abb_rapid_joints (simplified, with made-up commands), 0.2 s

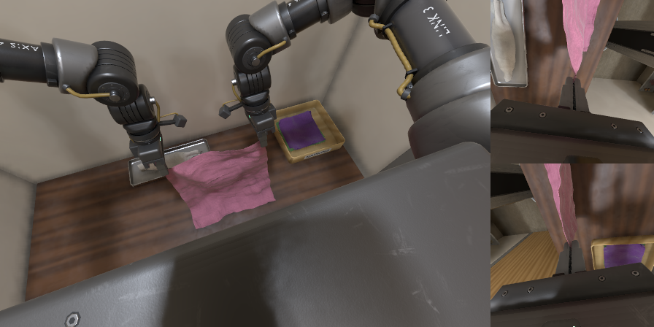R joints 98 20 -120 107 -69 14 85, 425 -191 250, -26 -10 -96, 97 -1 -26, 2. L joints 101 8 -124 102 -59 19 -89, 429 104 254, -25 5 -97, -97 1 25, 2. Torso joints 916. Base. Camera 110 -22 792, 43 -16 -89, -34 -94 0
T_ROB_R: MoveAbsJ [98.2,19.6,-120.2,107.3,-68.7,14.1,84.6], v10, fine, tool0;
T_ROB_R: g_MoveTo 1.7;
T_ROB_L: MoveAbsJ [101.1,7.7,-123.5,102.4,-59.1,19.1,-88.7], v10, fine, tool0;
T_ROB_L: g_MoveTo 1.7;
Set_torso [916.0];
Set_base [0.0,0.0,0.0];

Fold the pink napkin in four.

T_ROB_R: MoveAbsJ [97.3,19.2,-120.8,105.0,-68.1,12.4,83.1], v80, fine, tool0;
T_ROB_R: g_MoveTo 2.8;
T_ROB_L: MoveAbsJ [100.2,7.0,-124.5,100.1,-58.6,17.6,-90.6], v80, fine, tool0;
T_ROB_L: g_MoveTo 2.8;
